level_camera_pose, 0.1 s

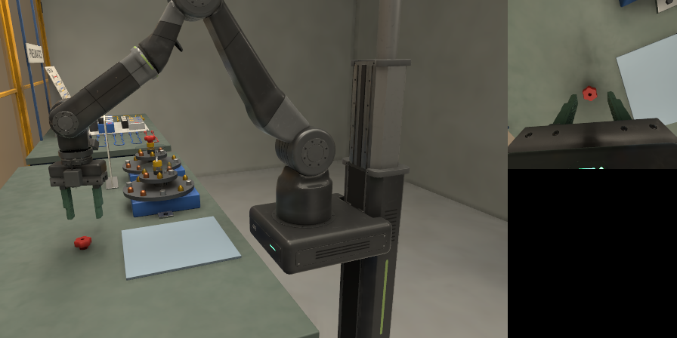R -397 335 835, 0 100 0, 100 0 7, 53. Base. Camera 417, -1 27 96, 100 2 0
R401584459500600500600500507053 B500500500

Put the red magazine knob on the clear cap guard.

R399590455500600500599500515053
